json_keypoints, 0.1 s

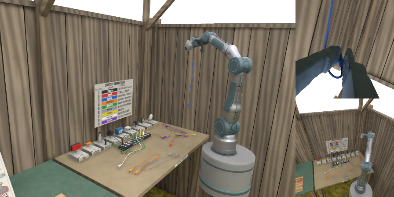R 455 -327 1621, 78 -56 -28, 59 81 0, 10. Base. Camera -196 1503 1619, 48 -85 -23, -87 -50 5
{"arm": {"points": [362.0, -259.4, 1654.7, 446.6, -339.1, 1621.4, 464.1, -315.0, 1621.2]}, "base": [0.0, 0.0, 0.000]}

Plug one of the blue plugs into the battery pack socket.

{"arm": {"points": [341.5, -213.0, 1634.4, 428.4, -286.4, 1594.1, 442.6, -265.2, 1594.2]}, "base": [-0.1, 0.1, 0.000]}
